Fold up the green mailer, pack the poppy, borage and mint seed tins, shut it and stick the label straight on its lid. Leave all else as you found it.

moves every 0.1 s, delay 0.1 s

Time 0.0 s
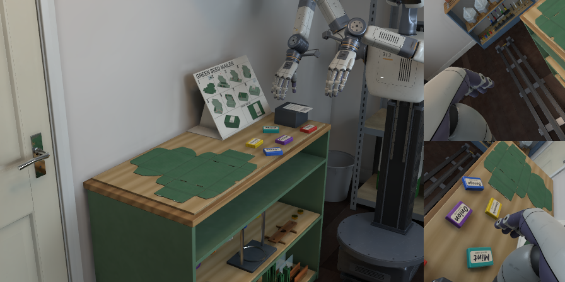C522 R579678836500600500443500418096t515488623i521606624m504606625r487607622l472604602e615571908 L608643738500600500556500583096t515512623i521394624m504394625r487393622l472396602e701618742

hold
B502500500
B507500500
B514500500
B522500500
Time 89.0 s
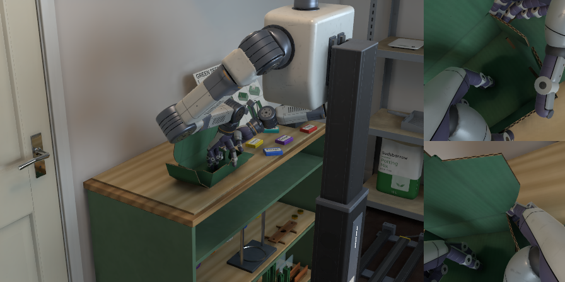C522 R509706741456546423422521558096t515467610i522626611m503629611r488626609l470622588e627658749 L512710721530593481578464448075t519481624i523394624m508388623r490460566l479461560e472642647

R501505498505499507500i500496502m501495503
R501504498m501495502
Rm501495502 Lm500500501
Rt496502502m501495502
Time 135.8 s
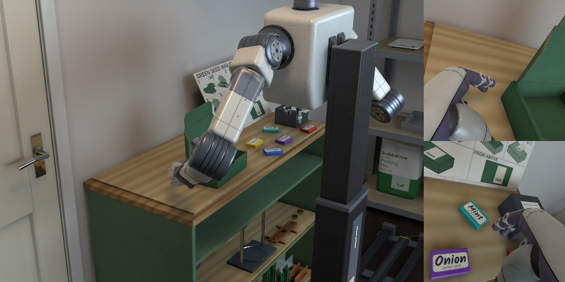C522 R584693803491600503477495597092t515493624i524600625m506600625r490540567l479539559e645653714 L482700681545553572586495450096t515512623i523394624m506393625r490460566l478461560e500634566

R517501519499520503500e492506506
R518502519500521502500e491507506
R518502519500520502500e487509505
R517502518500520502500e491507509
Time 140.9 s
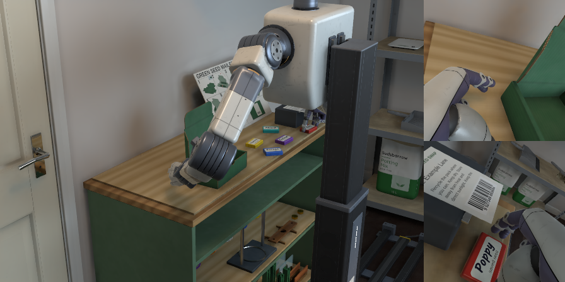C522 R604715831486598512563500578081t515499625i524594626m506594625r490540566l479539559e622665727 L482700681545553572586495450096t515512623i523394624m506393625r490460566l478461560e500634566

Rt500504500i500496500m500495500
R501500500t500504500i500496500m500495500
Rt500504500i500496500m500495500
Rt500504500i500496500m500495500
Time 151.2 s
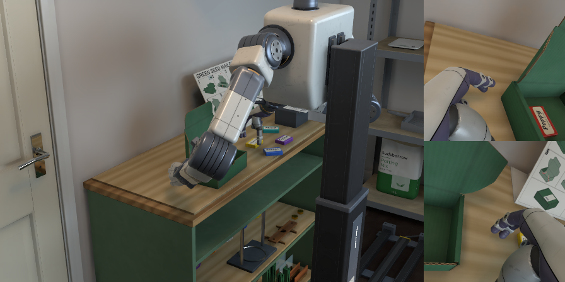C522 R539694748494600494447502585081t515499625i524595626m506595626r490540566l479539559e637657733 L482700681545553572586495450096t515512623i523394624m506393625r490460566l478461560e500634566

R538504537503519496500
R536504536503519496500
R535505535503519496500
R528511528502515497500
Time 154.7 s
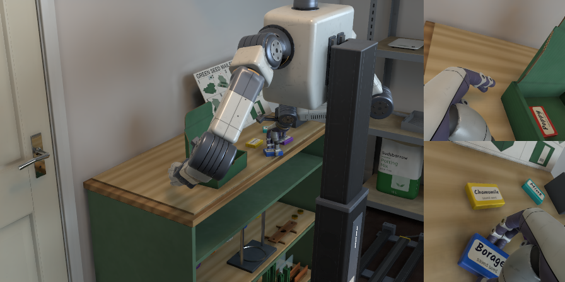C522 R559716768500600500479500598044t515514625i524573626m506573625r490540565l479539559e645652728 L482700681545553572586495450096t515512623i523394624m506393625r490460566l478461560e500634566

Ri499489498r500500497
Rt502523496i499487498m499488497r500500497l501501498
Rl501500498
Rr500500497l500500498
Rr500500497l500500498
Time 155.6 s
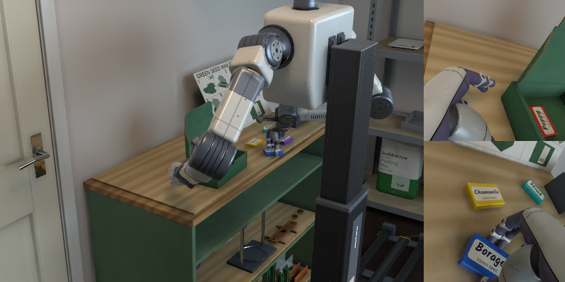C522 R559716768500600500479500598043t515515625i524572626m506572625r490540558l479540553e645652728 L482700681545553572586495450096t515512623i523394624m506393625r490460566l478461560e500634566

R499456499e504496506
R493448494r499501499l500501499e499500507
R487452488500498500500e491506506
R479466483500491500500
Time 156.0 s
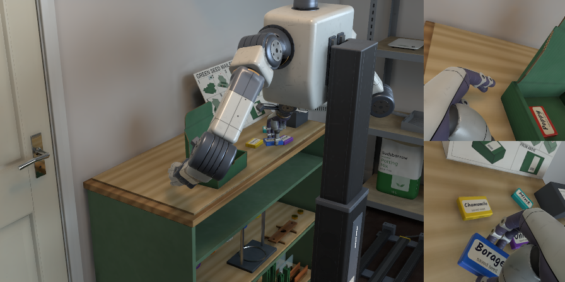C522 R558702768500600501479499598043t515515625i524572626m506572625r490541557l478541552e646651730 L482700681545553572586495450096t515512623i523394624m506393625r490460566l478461560e500634566

R474482478500484500500i498488497m500489497r500502499
R468493474500480499500
R465499470500480500500
R462501468500480500500e475514507
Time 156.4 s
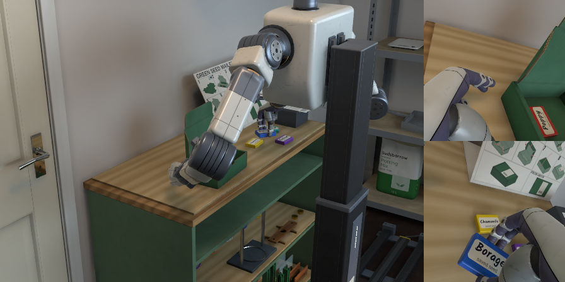C522 R546692758500600501458499591043t515515625i523572626m506572625r490543556l478542551e638656733 L482700681545553572586495450096t515512623i523394624m506393625r490460566l478461560e500634566

R461502468499480500500e473513507
R461501468499480500500e471514506
R461502467499480500500e470513504
R461502467500480501500e469512504
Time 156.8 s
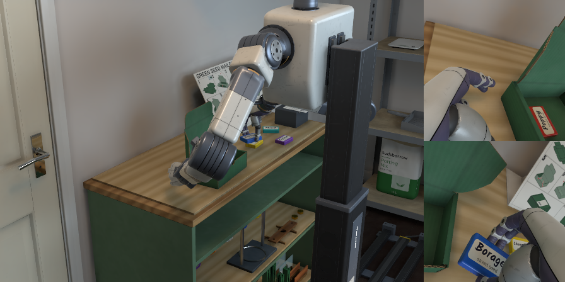C522 R531693744501600501435500576043t515515625i523572626m506572626r490543556l478542551e626662736 L482700681545553572586495450096t515512623i523394624m506393625r490460566l478461560e500634566

R461501468500481501500e468511503
R462501468500481500500e466510503
R466501471499482500500
R478501482499488500500
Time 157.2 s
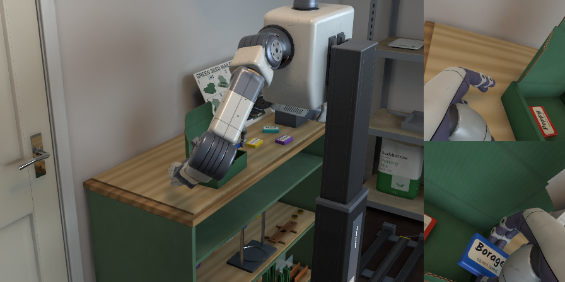C522 R517693733500600501419500558043t515515625i523572626m506572626r490543556l478542551e616665736 L482700681545553572586495450096t515512623i523394624m506393625r490460566l478461560e500634566

R492501493
R500500499
hold
hold
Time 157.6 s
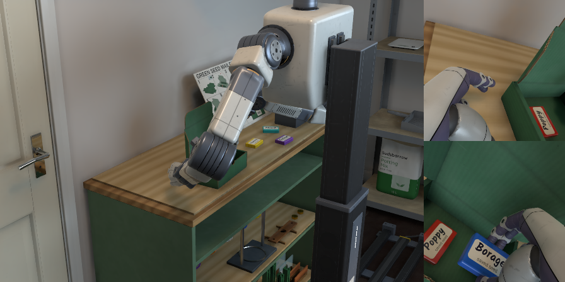C522 R512694728500600500413500549043t515515625i523572626m506572626r490543556l478542551e611666737 L482700681545553572586495450096t515512623i523394624m506393625r490460566l478461560e500634566

hold
R497519502
R494537504t501524495
R494545505
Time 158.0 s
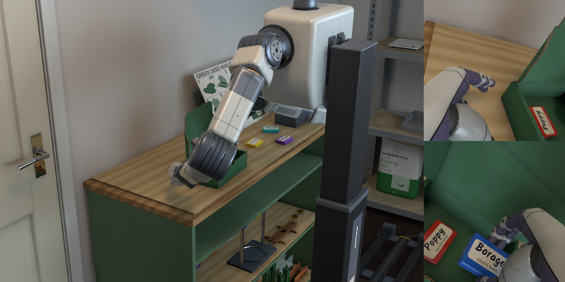C522 R511698728500600500413500550043t515515625i523572626m506572626r490543556l478542551e612666737 L482700681545553572586495450096t515512623i523394624m506393625r490460566l478461560e500634566

R494540504
R497531502
R499521501
R500511500
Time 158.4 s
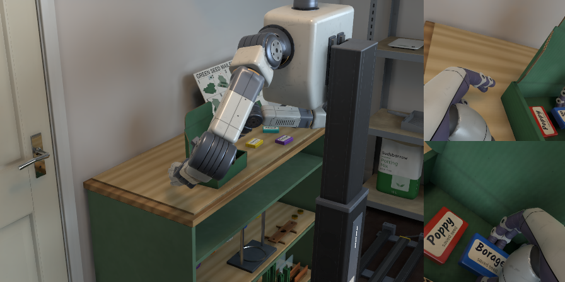C522 R509712730500600500413500550043t515515625i523572626m506572626r490543556l478542551e612666736 L482700681545553572586495450096t515512623i523394624m506393625r490460566l478461560e500634566

hold
hold
hold
Rt501518497i500491498m500492498
Rt500506499i500497499m500497499
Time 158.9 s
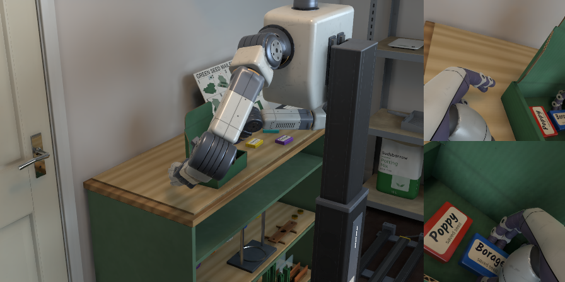C522 R509715730500600500413500550043t515515625i523572626m506572626r490543556l478542551e612666735 L482700681545553572586495450096t515512623i523394624m506393625r490460566l478461560e500634566

Rt500499500i500501500m500501500
Rt500497500i499503500m500503500
Rt500496500i499505500m500505500
Rt500486499i500518499m500518499r500498504l500499504
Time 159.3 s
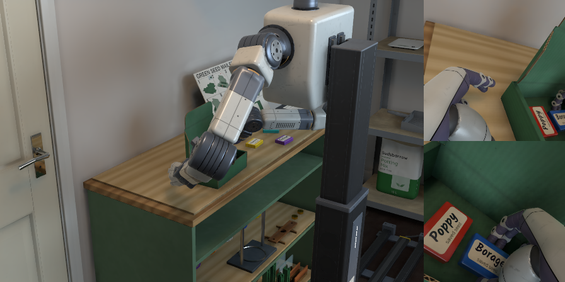C522 R509715730500600500413500550048t515512624i523575626m506575626r490543556l478542551e612666735 L482700681545553572586495450096t515512623i523394624m506393625r490460566l478461560e500634566

Rt500490500i500515500m500515500l500499503
Rt500495500i501510500r500498507l501498506
Rm500502500l500499503
Rt500502500i500499500l500500503
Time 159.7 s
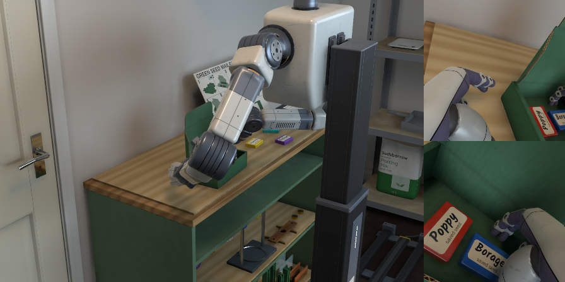C522 R509715730500600500413500550073t515502624i524590626m506590626r490541561l478540556e612666736 L482700681545553572586495450096t515512623i523394624m506393625r490460566l478461560e500634566

R501497500r500500502l500500502
R503478499r500500502e501500504
R506456498r500500502e501499506
R511447502l501500501e504498508
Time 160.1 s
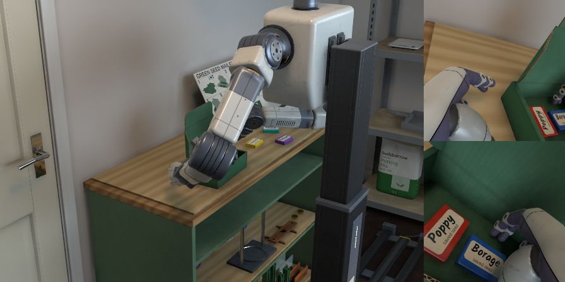C522 R510706729500600500413500550071t514504624i523589626m506590626r490541565l478539558e612666737 L482700681545553572586495450096t515512623i523394624m506393625r490460566l478461560e500634566

R518452510500501500500r500499501e509495511
R525468525500504500500
R529482538500507500500
R529495547500512500500
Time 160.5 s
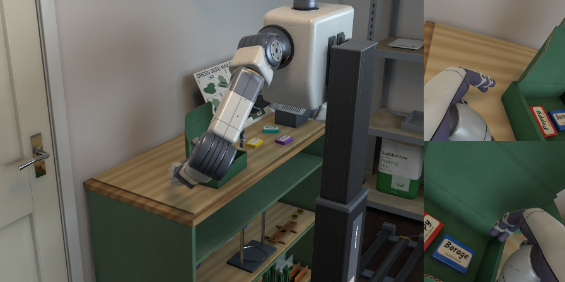C522 R519692738500600500416499554071t514504624i523589626m506590626r490540566l479539559e620663742 L482700681545553572586495450096t515512623i523394624m506393625r490460566l478461560e500634566

R527500551500516500500
R525502552500517500500
R524502553500517499500e519487512
R524503553501517499500e517488512
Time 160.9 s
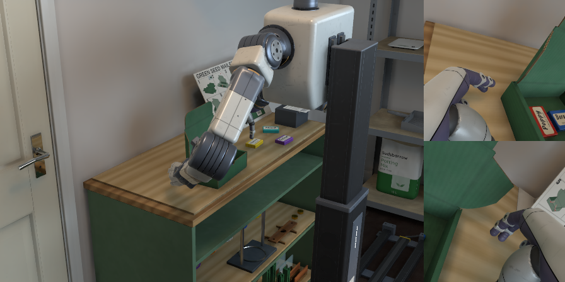C522 R528692756499600500428500569071t514504624i523589626m506590626r490540566l479539559e628659746 L482700681545553572586495450096t515512623i523394624m506393625r490460566l478461560e500634566

R525503555501518500500e515489510
R525503554501518500500e513490508
R525503553500518500500
R525502553500517500500
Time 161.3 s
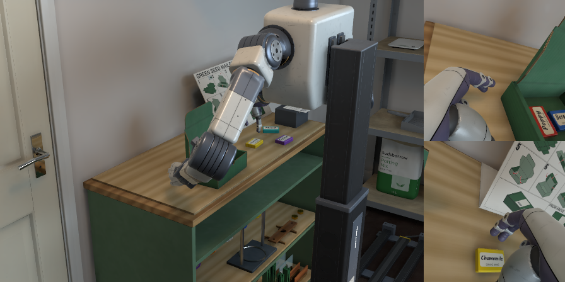C522 R538693778500600500447500585071t514504624i523589626m506590626r490540566l479539559e634654750 L482700681545553572586495450096t515512623i523394624m506393625r490460566l478461560e500634566

R525502554500517500500
R525502553501517499500
R524503553501518499500e499497509
R524503554500518500500e497497511
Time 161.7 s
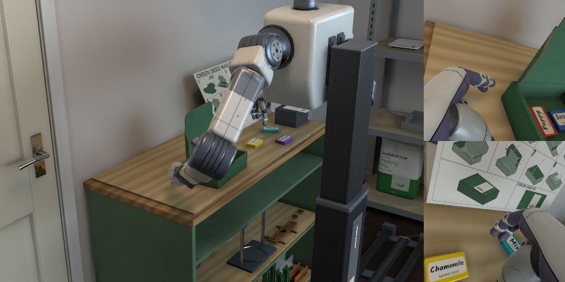C522 R550694803500600500472500596071t514504624i523589626m506590626r490540566l479539559e636651754 L482700681545553572586495450096t515512623i523394624m506393625r490460566l478461560e500634566

R524503554500518500500e495498511
R525503553500518500500e492499510
R523505548501517500500e489501510
R517514536501512500500
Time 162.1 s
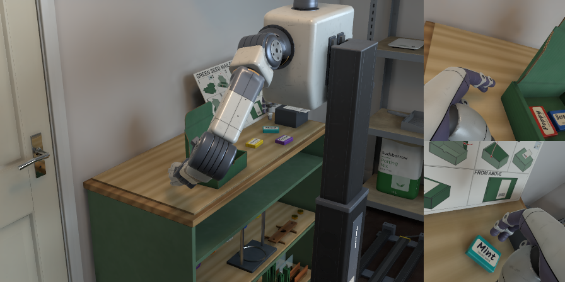C522 R559696824500600500497500600071t514504624i523589626m506590626r490540566l479539559e633651758 L482700681545553572586495450096t515512623i523394624m506393625r490460566l478461560e500634566

R509522520501506499500
R504517508
R501507502
hold
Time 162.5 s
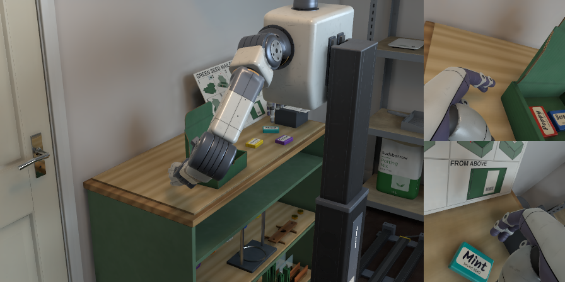C522 R562702830500600500502500600071t514504624i523589626m506590626r490540566l479539559e631652758 L482700681545553572586495450096t515512623i523394624m506393625r490460566l478461560e500634566

R500500499500500500500
hold
R500500500
R500504500t501505500i500496500m500495500
R501520500
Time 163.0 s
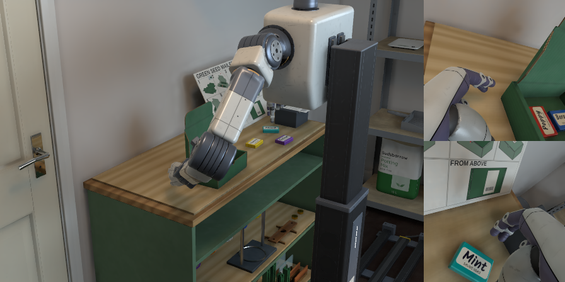C522 R562702829500600500502500600069t515504624i523588626m506589626r490540566l479539559e631652758 L482700681545553572586495450096t515512623i523394624m506393625r490460566l478461560e500634566

R502535500500501500500t500505500i500496500m500495500
R502536500t500505500i500496500m500495500
R500524501t500505500i500495500m500495500
R499512500t500505500m500495500
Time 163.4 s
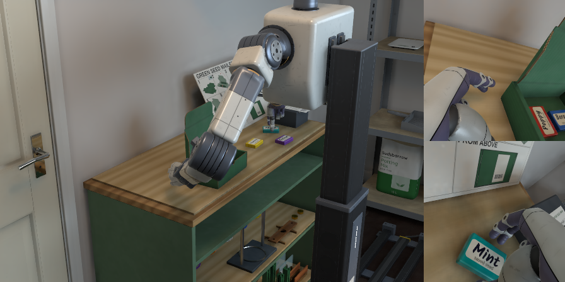C522 R563714830501600500503500600058t515510624i523584626m506583626r490540566l479539559e629654756 L482700681545553572586495450096t515512623i523394624m506393625r490460566l478461560e500634566

Rt500504500i500495500m500495500
Rt500504500i500495500m500495500
Rt500504500i500495500m500495500
Rt500504500i500495500m500494500
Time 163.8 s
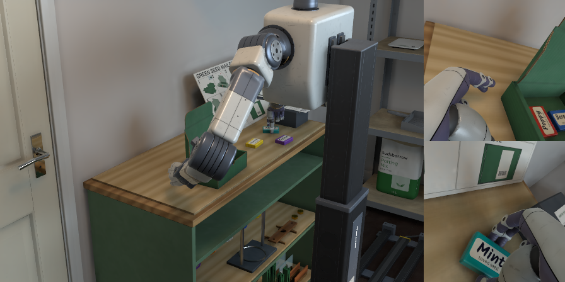C522 R562716829500600500503500600046t515515624i523577626m506576626r490540566l479539559e628655755 L482700681545553572586495450096t515512623i523394624m506393625r490460566l478461560e500634566

Rt500499500i500495500m500499500
Rt500504500i500498500m500498499
Rt501514498i500495499m500494498r500501498l500500499
Rt502523496i499492498m500491497r500500497l500500497
Rt502523495i499491498m500490497
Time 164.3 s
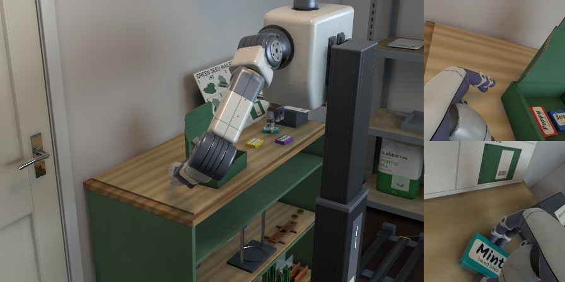C522 R562716829500600500503500600045t515515625i524575626m506575625r490540565l479540559e628655755 L482700681545553572586495450096t515512623i523394624m506393625r490460566l478461560e500634566

Rt501523495i499489498m499488497r500500497
Ri499488498r500500497l501501498
Rl501501498
Rr500500497l501501498
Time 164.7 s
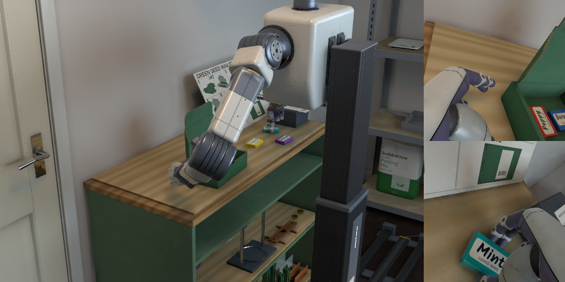C522 R562716829501600500503500600043t515517624i523575625m506574625r490540560l479541554e628655755 L482700681545553572586495450096t515512623i523394624m506393625r490460566l478461560e500634566

Rl500500498
hold
Rr500501498l500500498
R500496500
R501477500e507493506
R500456499m500488497r499501499l500501499e512488510
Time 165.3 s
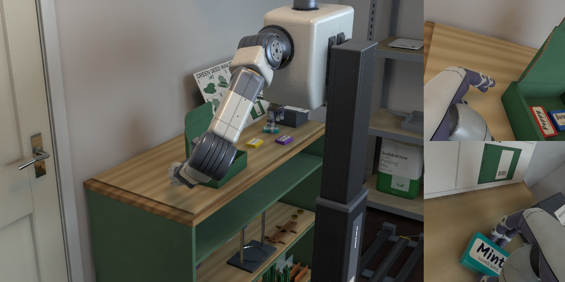C522 R562714829501600500503500600043t515517624i523575625m506574625r490541558l479541552e629654756 L482700681545553572586495450096t515512623i523394624m506393625r490460566l478461560e500634566

R496446492500499500500
R491450481500497500500
R483466467500491500500r500501499
R477481456500486500500
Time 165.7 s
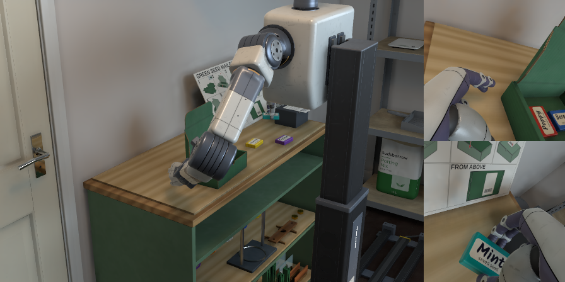C522 R560695825500600501500499600043t515517624i523575625m506574626r490542557l478542551e633651757 L482700681545553572586495450096t515512623i523394624m506393625r490460566l478461560e500634566

R474494450499484500500e506501492
R474499448499485500500e503503492
R473502448499485500500e500505492
R473502447500485500500e497507490
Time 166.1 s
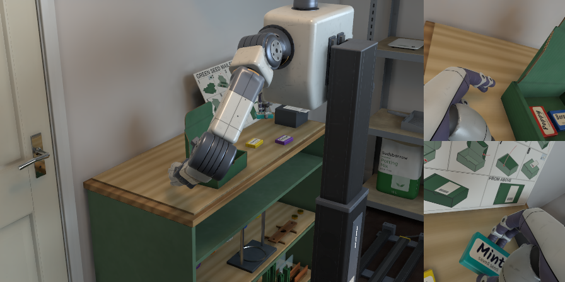C522 R550692804500600501479499598043t515517624i523575625m506574626r490542556l478542551e634652754 L482700681545553572586495450096t515512623i523394624m506393625r490460566l478461560e500634566

R473501448500485500500e494507490
R473501447500485500500e491509490
R473501448499485500500e489510491
R473501449499485500500e487511491
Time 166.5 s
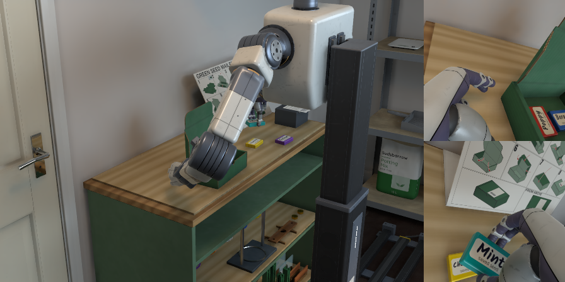C522 R539692783500600501459499591043t515517624i523575625m506574626r490542556l478542551e631656750 L482700681545553572586495450096t515512623i523394624m506393625r490460566l478461560e500634566

R473501448499485500500e484511490
R473501448500485500500e483512488
R473501448500485500500e481512487
R473501448499485501500e479512487
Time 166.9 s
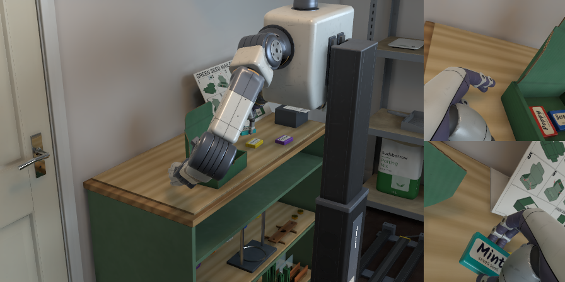C522 R528693762500600501441499581043t515517624i523575625m506574626r490542556l478542551e624661745 L482700681545553572586495450096t515512623i523394624m506393625r490460566l478461560e500634566

R473501447499485500500e478512487
R473501447500485500500e476511486
R473501449500486500500e475510485
R473502448499485500500e474510484
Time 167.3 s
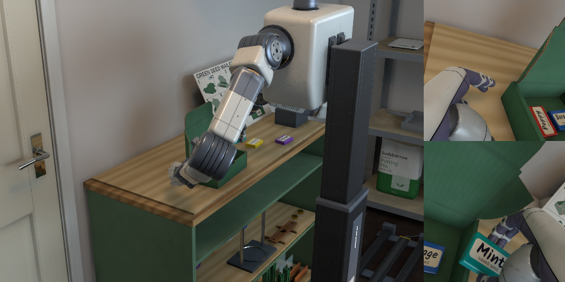C522 R519693744500600501427500569043t515517624i523575625m506574626r490542556l478542551e617664741 L482700681545553572586495450096t515512623i523394624m506393625r490460566l478461560e500634566

R473501447499485500500e473509484
R475501450500486501500e473507485
R484500469500491501500
R494500488
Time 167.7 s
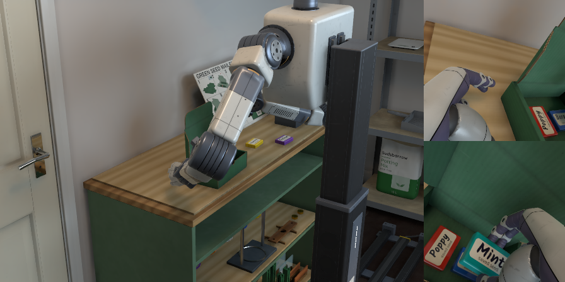C522 R508694723500600501415500553043t515517624i523575625m506574626r490542556l478542551e606668734 L482700681545553572586495450096t515512623i523394624m506393625r490460566l478461560e500634566

hold
R501500501499500500500
hold
hold
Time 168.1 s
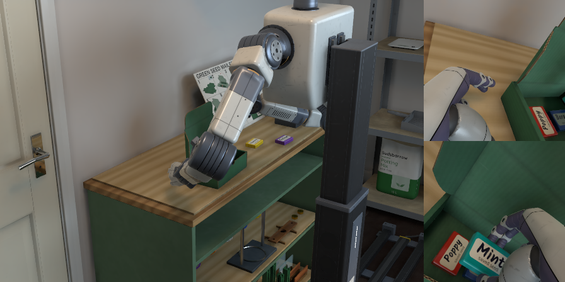C522 R507694720500600500413499550043t515517624i523575625m506574626r490542556l478542551e604668734 L482700681545553572586495450096t515512623i523394624m506393625r490460566l478461560e500634566

hold
R496517502
R493532504
R493538504
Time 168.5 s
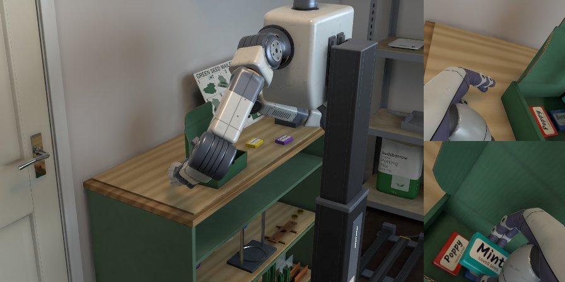C522 R506695720499600500413499550043t515517624i523575625m506574626r490542556l478542551e604668734 L482700681545553572586495450096t515512623i523394624m506393625r490460566l478461560e500634566

R495531503
R497523501
R499517501
R500510500
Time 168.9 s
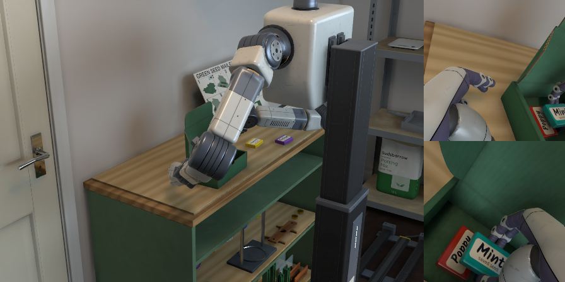C522 R504708721500600500413500550043t515517624i523575625m506574626r490542556l478542551e605668734 L482700681545553572586495450096t515512623i523394624m506393625r490460566l478461560e500634566

hold
hold
hold
hold
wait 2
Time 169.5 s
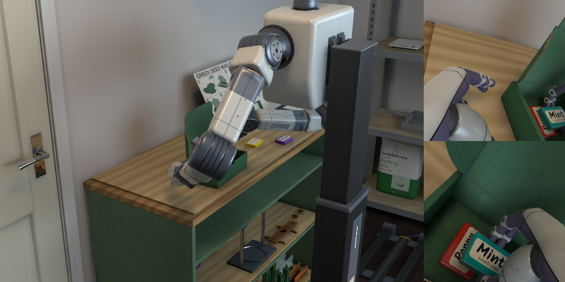C522 R504711721500600500413499550043t515517624i523575625m506574626r490542556l478542551e605668733 L482700681545553572586495450096t515512623i523394624m506393625r490460566l478461560e500634566

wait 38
Rt501518497i499491499m500491498 Lt500491501i500506501m500506500
Rt500507499i500497499m500496499 Lt500484501i500514501m500513500
Rt500499500i500501500m500501500 Lt499485501i500514501m500513500
Rt500497500i500503500m500503500 Lt499487500i500511500m500513500
Rt500496500i500505500m500505500 Lt500487500i500511500m500513500
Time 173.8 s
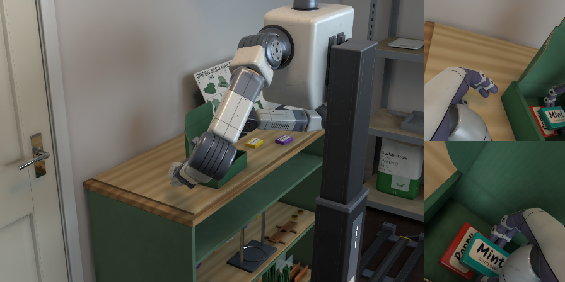C522 R504711721500600500413499550047t515515624i523576625m506576626r490542556l478542551e605668733 L482700681545553572586495450072t515496624i523409626m506408625r490460566l478461560e500634566

Rt500492500i500509500m500510500r500498503l500499503 Lt500486500i500511500m500512500
Rt500495500i500507500m500507500r500498506 Lt500487500i500511500m500512500
Ri500504500r500500505l501498506 Lt500489500i500512500m500512500
Rr500500503 Lt500492500i500511500m500512500
